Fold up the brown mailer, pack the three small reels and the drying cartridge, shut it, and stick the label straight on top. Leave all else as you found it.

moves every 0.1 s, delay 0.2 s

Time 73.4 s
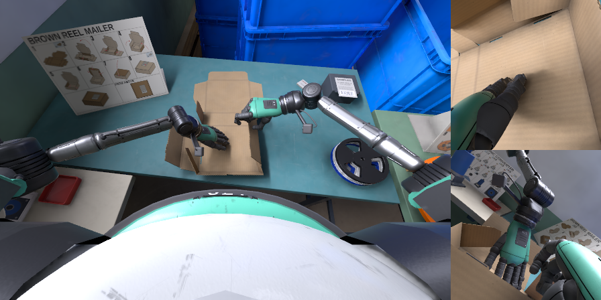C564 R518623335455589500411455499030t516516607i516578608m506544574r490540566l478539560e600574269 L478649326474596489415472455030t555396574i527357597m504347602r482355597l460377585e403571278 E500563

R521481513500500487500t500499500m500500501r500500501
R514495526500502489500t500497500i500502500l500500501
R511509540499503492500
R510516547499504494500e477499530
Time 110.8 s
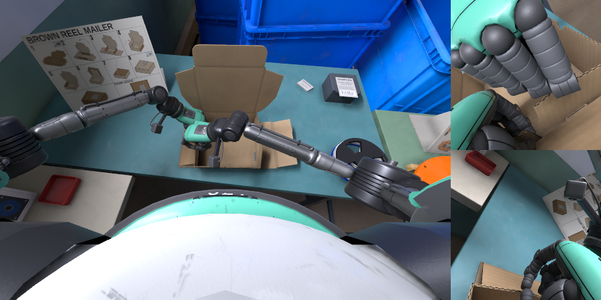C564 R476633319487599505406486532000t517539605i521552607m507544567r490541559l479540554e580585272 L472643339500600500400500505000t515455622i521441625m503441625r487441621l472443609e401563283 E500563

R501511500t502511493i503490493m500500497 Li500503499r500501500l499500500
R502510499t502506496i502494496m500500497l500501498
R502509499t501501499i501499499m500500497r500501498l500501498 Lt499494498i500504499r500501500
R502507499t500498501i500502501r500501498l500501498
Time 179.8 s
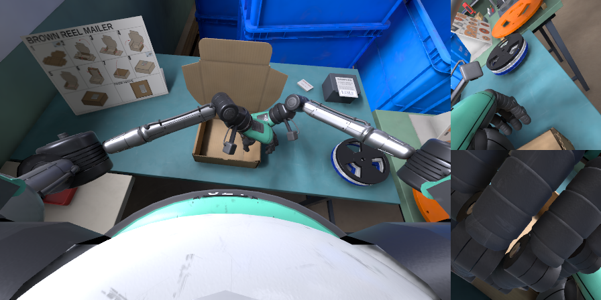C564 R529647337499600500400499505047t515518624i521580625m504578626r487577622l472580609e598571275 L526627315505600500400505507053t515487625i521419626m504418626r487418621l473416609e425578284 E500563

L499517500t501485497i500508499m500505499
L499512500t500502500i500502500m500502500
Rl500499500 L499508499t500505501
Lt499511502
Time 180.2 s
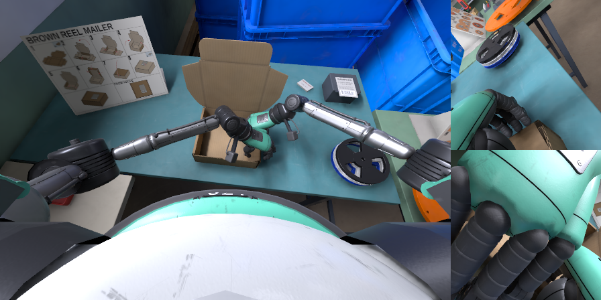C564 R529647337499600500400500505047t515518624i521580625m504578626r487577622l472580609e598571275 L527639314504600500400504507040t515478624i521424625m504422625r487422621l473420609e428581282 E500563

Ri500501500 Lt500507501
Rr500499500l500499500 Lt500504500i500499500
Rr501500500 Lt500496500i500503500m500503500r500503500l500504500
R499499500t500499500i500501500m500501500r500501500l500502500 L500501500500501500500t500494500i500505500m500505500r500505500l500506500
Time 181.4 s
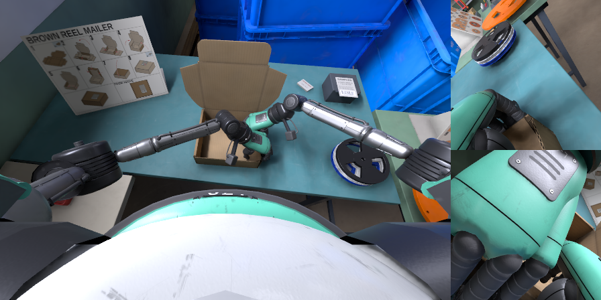C564 R528647337499600500400499505061t515509625i521584625m504584626r488584622l473585609e597571275 L528643314504600500400504508036t515484624i521433626m504433625r487433621l472432609e429582282 E500563

L501503500t503466491i499514495m500505497
Lt504457484i499520492m501508495r501506498
L501501500t503470487i499518492m501508496r501506498
Lt502478490i499522491m501510497l500504500
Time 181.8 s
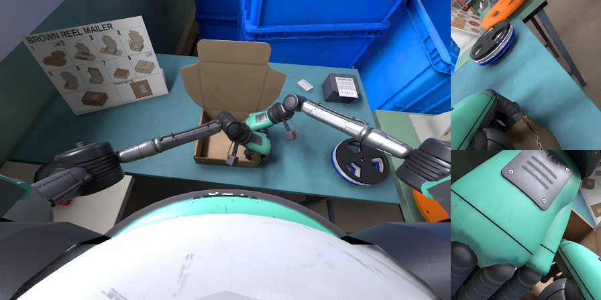C564 R528647337499600500400499505061t515509625i521584625m504584626r488584622l472587609e597571275 L529644314504600500400504508019t515472623i521439624m504437625r487438622l472437609e430582281 E500563

L501500500t502479491i499522491m500510498l500505500
Lt502477490i499522491m500511498l500506500
Lt502473488i498522491m500510497l500506500
L500500500t503471487i498523490m500511496l500505500
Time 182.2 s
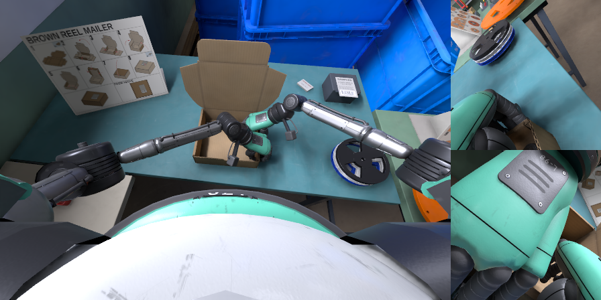C564 R528647337499600500400499505061t515509625i521584625m504584626r488584622l472587609e597571275 L529645314504600500400504508003t516463621i522445623m505444623r488442620l472441609e430582281 E500563

Lt503470486m500511496r500502500l501504500
R500497500t500503500i500497500m500497500r500497500l500496500
R501485501t500505500i500495500m500495500r500495500l500494500 L499501500499500501500t503468485i498523489m501511495
R502471502i500495500m500495500
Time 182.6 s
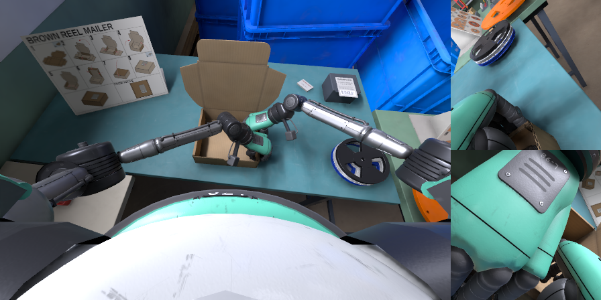C564 R528647337499600500400499505061t515509625i521584625m504584626r488584622l472587609e597571275 L529644314504600500400504508003t516464622i521447624m503446624r488444620l472445609e430582281 E500563

R503464502t500504500i500495500m500495500r500495500l500495500 Lt503468484r500502499l501503499
R503465501500501500500t500504500i500495500m500494500r500495500l500494500 L499502500
R504474503500504501500t500504500i500495500m500494500r500495500l500494500
R505484504500508503500t500504500i500495500m500494500r500495500l500494500
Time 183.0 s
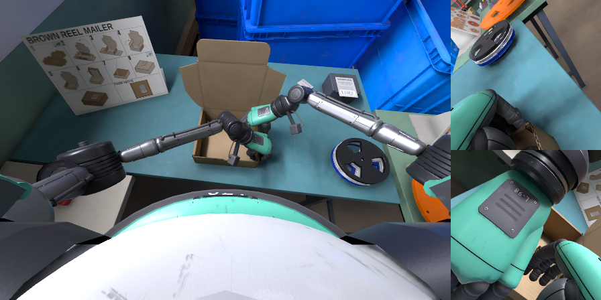C564 R528637338499600500400499505051t515513625i521579625m504579626r488579622l472581609e601567275 L529644314503600499400504508003t515465623i520447625m503446625r488445620l472446610e431582282 E500563

R506491505500512504500t500504500i500495500m500494500r500495500l500494500
R505495505500512504500t500504500i500495500m500494500r500495500l500495500
R503498503501508503500t500505500i500495500m500494500r500495500l500495500
Rt500505500i500495500m500494500r500495500l500495500 Lt502468484i499522488m502511494r500501500
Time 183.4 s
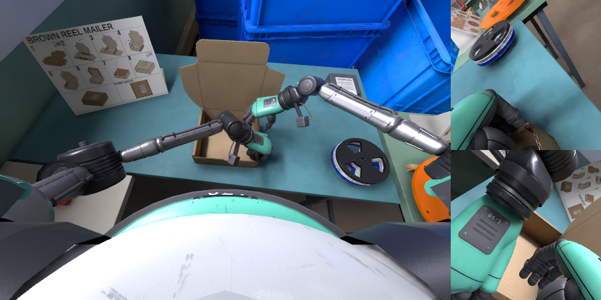C564 R530628339496600501401496516040t515518625i521573625m504571626r488573622l472573609e605564273 L529644314504600499400504508003t516465623i520447625m503447624r488445620l472446609e431582282 E500563

Rt500505500i500495500m500494500r500495500l500495500
R500500501t499505500i500495500m500494500r500495500l500495500
Rt499506500i500495500m500494500r500495500l500495500
Rt500506500i500495500m500494500r500495500l500495500
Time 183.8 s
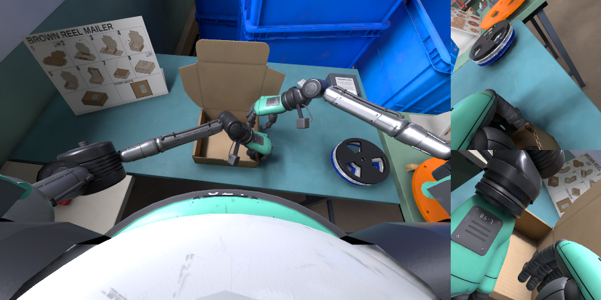C564 R531628340493600502403493523027t516523625i521567625m504564626r488567622l472567609e607564271 L529644314504600499400504508003t516465623i521447625m505447624r488445620l472446609e431582282 E500563

Rt500506500i500495500m500494500r500495500l500495500
Rt500506500i500495500m500494500r500495500l500495500
Rt500506500i500495500m500494500r500495500l500495500 Lt500475490i499515493m499510495
Rt500506500i500495500r500495500l500495500 Lt499482493i499511495m499508495r500499501
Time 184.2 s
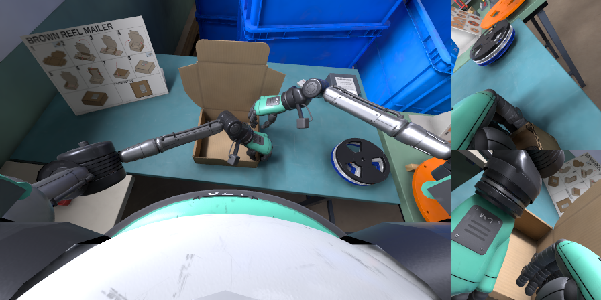C564 R531628340493600502403493523014t515530625i521561625m504557626r488561622l472560609e607564271 L529644314503600499400504508003t516465623i521447625m505447624r488445620l472446609e431582282 E500563

Rt500506500i500494500m500497499r500495500l500496500 Lt498486495i498509496m500507496
Rt500506500i500494500r500495500 Lt497489497i497507497m501506497l501501500
Rt500506500 Lt498491498i499506498m501505498
Rt500507498i500496498m500499499 Lt498492498
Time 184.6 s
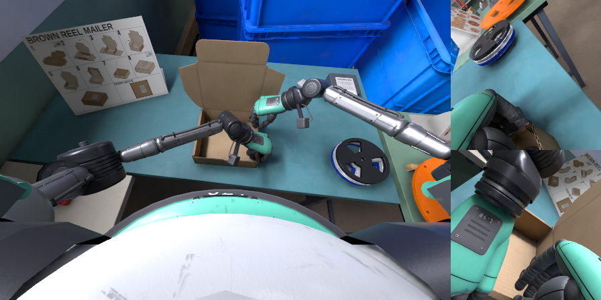C564 R531628340493600502403493523001t515537625i521555626m504551626r488555622l472554609e607564271 L529644314503600499400503508004t516466623i522447625m504447624r488445621l472447609e431582282 E500563

Rt502517493i499490496m500496498 Lt499493498i499507497m500504497
Rt503523489i499487494m500494497 Lt499494498m500504498
Rt503521491 Lt499498499i500502499m500501500l501500500
Rt502511496i499491497m501498499 Lt500504500i500499500m500500501
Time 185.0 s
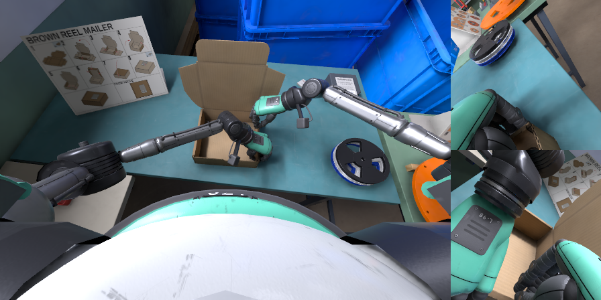C564 R531628340493600502403493523000t515542624i521551626m504550625r488551622l472553609e607564271 L529644314503600499400503508005t515467624i521447625m504447624r488444621l473447610e431582282 E500563

Rt500500499i498497499m501501500 Lt500505500
Rt500499499i498498499 Lt500505500i500501500
Ri499497499 Lt500501500m500501499
Rt500502499 Lt501496500
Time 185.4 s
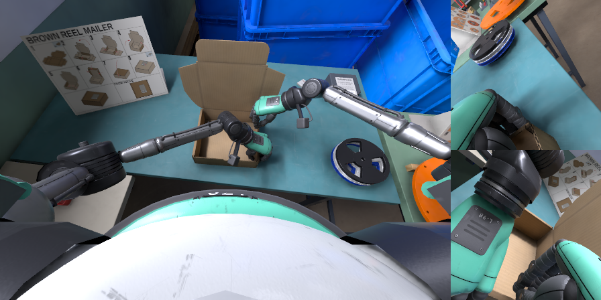C564 R531628340493600502403493523000t515544623i522552626m504549625r488551622l472553609e607564271 L529644314503600499400503508011t515471624i521446625m504446625r488444621l473446610e431582282 E500563

Lt501494500i500501500
hold
hold
hold
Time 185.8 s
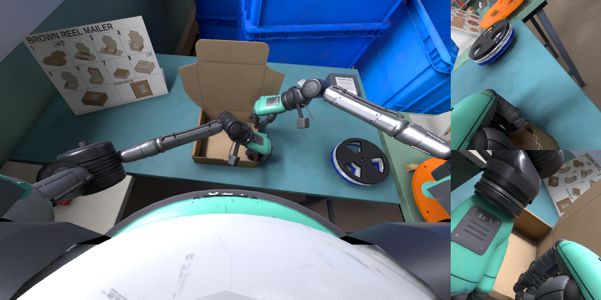C564 R531628340493600502403493523000t515542623i521551626m504549624r488551622l472553609e607564271 L529644314503600499400503508013t515473624i521446625m504446625r488444621l473446610e431582282 E500563

hold
R499505500499500500500
R499510499
R499511499
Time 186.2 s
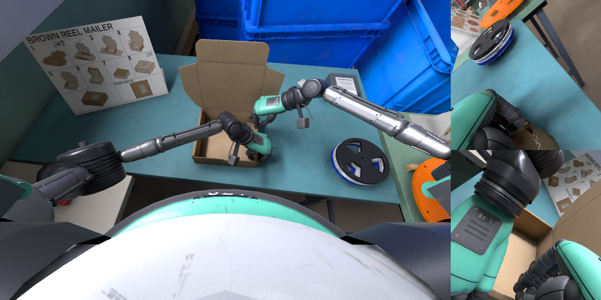C564 R531628340493600502403493523000t515542623i521551626m504549624r488551622l472553609e607564271 L529644314503600499400503508011t515471624i521445626m504446625r488444621l473446610e431582282 E500563

R500508500
R500507500
R500507500t501506498i500496498m500496500r500496500l500497500e499500502
R500508500l500495500
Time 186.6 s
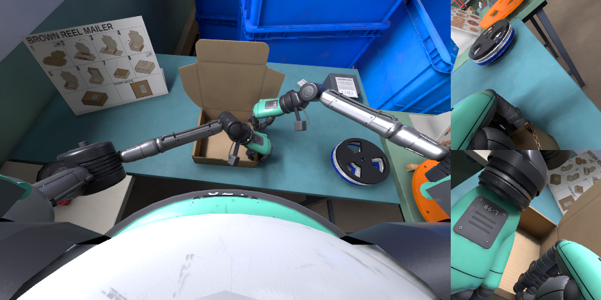C564 R531632340493600501403493523000t515542623i521551626m504549624r488551622l472553609e605566271 L529644314503600499400503508010t515471624i521445626m504446625r488444621l473446610e431582282 E500563

Rt501507499i499495498
Ri499496499
Rt501509498m500500499r500503500l501504500
Rt501510497i499495498 Lt500498501
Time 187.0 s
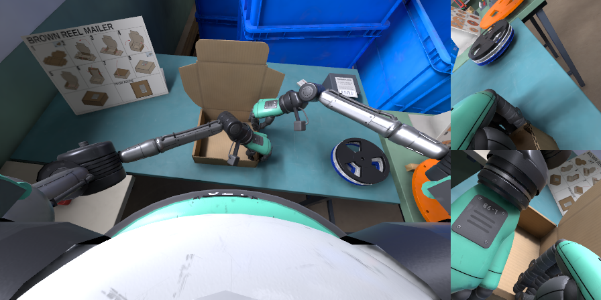C564 R531632341493600502403493523000t515541624i522550625m504548625r488548622l472549609e605565272 L529644314503600499400503508010t515471624i521445626m504446625r488444621l473446610e431582282 E500563

Rt501507497m500497499r500499500l500499500 Li500501500
Rt501506498i499495498m500496500l500497500
hold
hold
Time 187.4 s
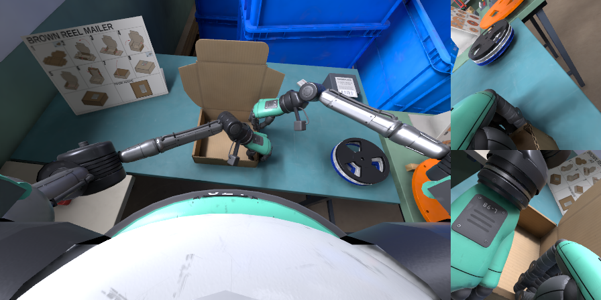C564 R531632341493600502403493523000t515543624i521551626m504549625r488550622l473552609e605565272 L529644314503600499400503508010t514471625i521446626m504446625r488444621l473446610e431582282 E500563

hold
Li500501500
hold
hold
hold
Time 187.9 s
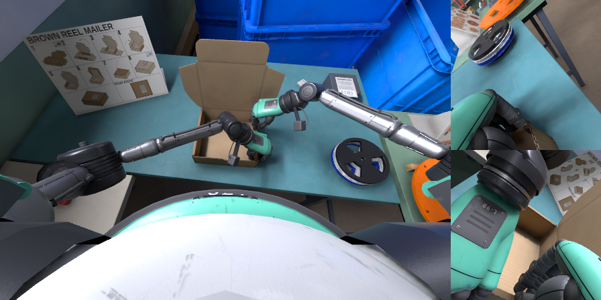C564 R531631341493600502403493523000t515541624i521551625m504547625r488547622l473549609e605565272 L529644314503600499400503508010t514471626i521445626m504445625r488444621l473446610e431582282 E500563

hold
hold
L500501502
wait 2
Lt501491498i500504499m500499500r500501501l499501499
Lt501486497i499507498m500501500r500507501
Lt502481495i499509497m500503499
Lt501483495i499511496m500505498r500506499l500501500
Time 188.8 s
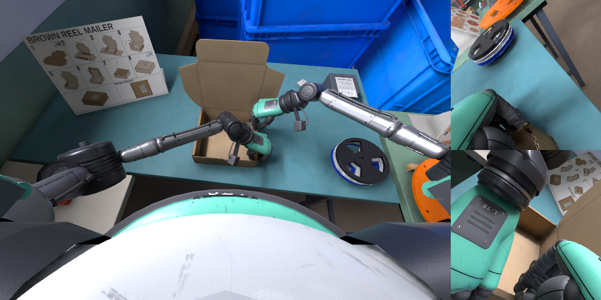C564 R531632341493600502403493523000t515541624i521551625m504547625r488547622l473549609e606565272 L529644314503600499400503508008t515468625i521446626m504445625r488445622l473446609e431582282 E500563

Li499510496l501501500
Lr501506497
Lr501505498l501502499
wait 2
R501506499 Lt501483494l499500500
R501503499
R501501500 L499500502
